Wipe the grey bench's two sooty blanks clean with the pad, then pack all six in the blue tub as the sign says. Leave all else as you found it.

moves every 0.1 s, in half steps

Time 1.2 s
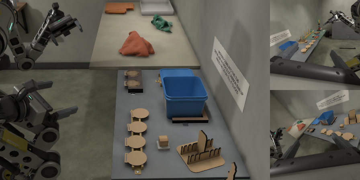C532 R447614425558528576570531435110e359641400 L429614541543515411414538465110e360661579

hold
hold
L500500500 B500500499
B500500492
B500500479
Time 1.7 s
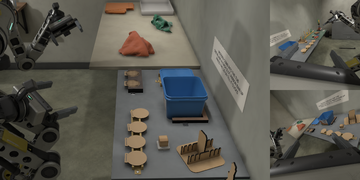C532 R447614425559528576569530435110e358641399 L430614540543515411414538465110e361661579

B500500464
R498500499 B500500451
B500500440
L501500498 B500500432
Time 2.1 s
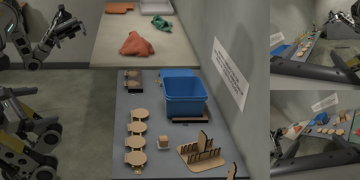C532 R436614413569528567560530426110e344641400 L435614530530515406410538477110e372661578

B500500427
R499500498 B500500426
B500500428
B500500434
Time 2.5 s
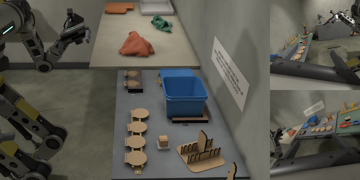C532 R415614398582528551542530415110e323641406 L440614512509515401408538497110e388661573

B500500442
B500500453
R502500501 B500500466
L501500502 B500500481
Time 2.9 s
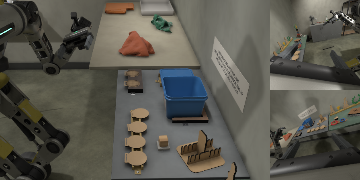C532 R400614391588528538530530409110e310641412 L440614500494515401408538511110e399661567

B502500497
R502500501 L499500502 B507500513
R502500501 L501500502 B516500528
R504500501 B525501542
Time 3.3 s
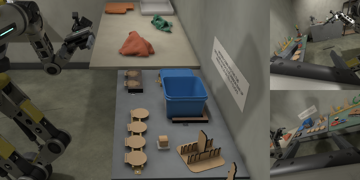C532 R406614391587528541532530410110e316641410 L443614502497515401408538508110e399661568

L502500501 B533502554
R502500501 B538502564
B541502570
B543503573
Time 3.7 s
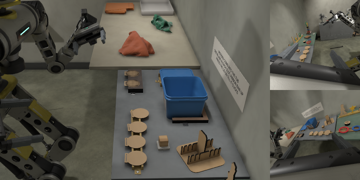C532 R440614399578528556548530418110e348641400 L457614515515515402408538491110e402661571

B542503572
B539503568
B535502560
B529502549
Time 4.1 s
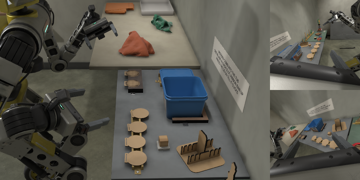C532 R472614413567528569562530428110e385641397 L467614530533515407411538475110e403661576

B521501536
B512500521
hold
R497500497 L499500498
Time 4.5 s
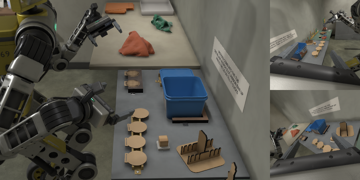C532 R488614422560528575569531434110e398641398 L472614538541515410414538467110e403661578

hold
hold
hold
R514530515493506506460 L529502477505490495500
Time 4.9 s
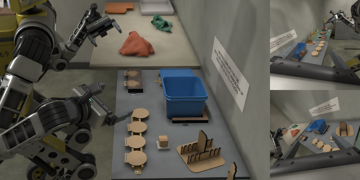C532 R487614422560528575568530434110e398641398 L472614537541515410414538467110e403661577

R531560529487514512460 L560506454507480490500
R541578536483518515460 L575514440510474485500
R546584537482518517476 L575522435511472480500
R549586536481518522500 L571530433510472476500e491514422
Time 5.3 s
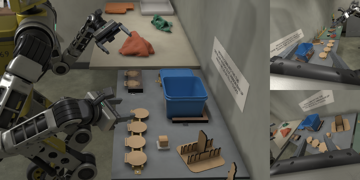C532 R495629429564542564557529423056e396641399 L486617526557515419425549456110e407663569

R555586533479518522500 L565536434510472475500e474512416
R557580528480518524500 L557544443509474473500e460508424
R560574523480516524500 L553552452511476472500e455502457
R559564519478516525500 L548562462510476470500e454500490
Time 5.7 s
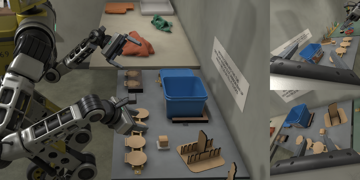C532 R507647435562561549542526413056e407637391 L499626514573508432445565448110e400665555

R554554516478516525500 L541570470510478468500e461500517
R547544512477516523500e599480477 L534574480509482466500e476500540
R540534510477516523500e596478486 L526570489509488466500e498494569
R529526507477518521500 L519554503514496469500e532484616
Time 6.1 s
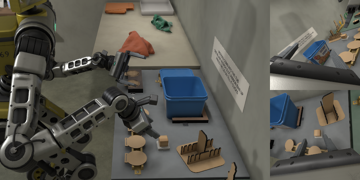C532 R517657438554578531528517406056e428633385 L506641509581493442469579447110e396664563

R520522505477520521500 L517538524520504474500
R513522509477520521500 L517526562527504484500
R509522510479520520500 L514520594532500495500
R505520511485514514500 L497506601531494500500
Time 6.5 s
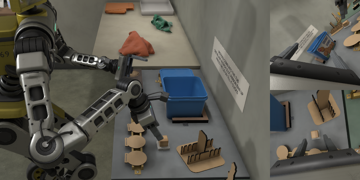C532 R520661440544589509512504401056e444632388 L509647520579494440479591464110e405655592

R505514509490508509500 L480500599528484503500
R501508504495504505500 L457502583526476503500
L440504569526472503500
L431508557525470501500
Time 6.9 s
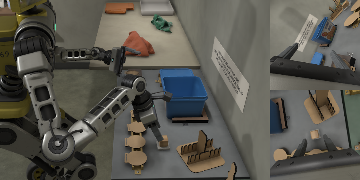C532 R521663441540591503507500400056e449634391 L501647538587506452482596480110e386656588

L428512549523468502500
L430514546521468500500e389488408
L430514546520466498500e394476397
L428518547520466498500e397462392
